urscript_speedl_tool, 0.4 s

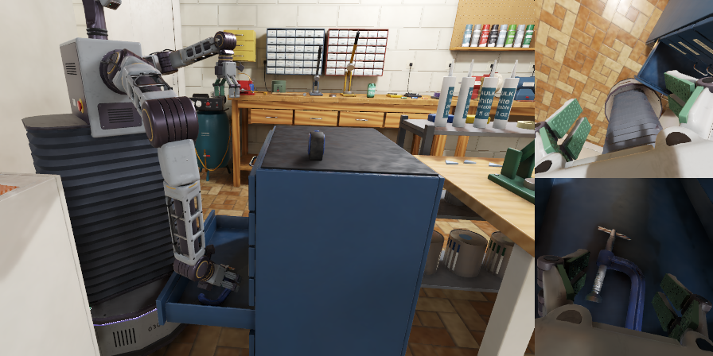R -138 670 855, 27 72 64, 92 0 -39, 100. L -183 105 1406, 0 100 0, 64 0 -77, 112. Camera 1091, 1 33 94, 100 -2 0

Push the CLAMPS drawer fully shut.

speedl(in_tool([0.041, -0.008, -0.044, -0.02, 0.00, -0.01]), a=5) # right
rq_move(27) # right
speedl(in_tool([0.000, 0.000, 0.000, 0.00, 0.00, 0.00]), a=5) # left
rq_move(0) # left
